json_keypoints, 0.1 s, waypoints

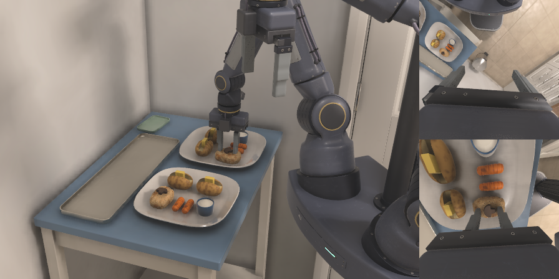R 212 -461 50, 0 0 -100, -77 64 0, 38. L 373 61 482, 0 0 -100, 0 100 0, 110. Base. Camera 727 761 766, -31 -83 -46, -94 34 1
{"right": {"points": [212.8, -460.7, 170.1, 234.4, -479.4, 50.1, 190.3, -442.3, 50.2]}, "left": {"points": [372.9, 60.6, 602.1, 372.7, 125.8, 482.1, 372.7, -4.2, 482.0]}, "base": [0.0, 0.0, 0.000]}

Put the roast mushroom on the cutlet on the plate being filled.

{"right": {"points": [213.5, -461.3, 184.7, 234.5, -479.9, 64.5, 190.6, -442.5, 64.9]}, "left": {"points": [372.8, 61.5, 602.1, 372.7, 126.5, 482.1, 372.6, -3.5, 482.1]}, "base": [0.0, -0.1, 0.001]}
